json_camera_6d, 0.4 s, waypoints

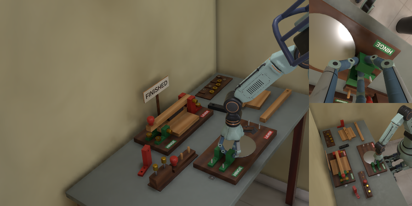R 333 213 1659, 7 86 51, -63 43 -65, 19, tips 0 -14 145, 17 10 146, -17 11 146. Base. Camera 1150, -9 -85 -52
{"arm": {"position": [0.333, 0.213, 1.659], "rotation": [0.775, 0.273, -0.570, -0.628, 0.435, -0.645], "gripper": 0.019, "thumb": [0.000, -0.014, 0.145], "index": [0.017, 0.010, 0.146], "middle": [-0.017, 0.011, 0.146]}, "base": [0.000, 0.000, 0.000]}

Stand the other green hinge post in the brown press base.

{"arm": {"position": [0.334, 0.214, 1.660], "rotation": [0.774, 0.272, -0.571, -0.628, 0.435, -0.645], "gripper": 0.035, "thumb": [0.000, -0.024, 0.146], "index": [0.023, 0.013, 0.146], "middle": [-0.024, 0.014, 0.146]}, "base": [0.000, 0.000, 0.000]}
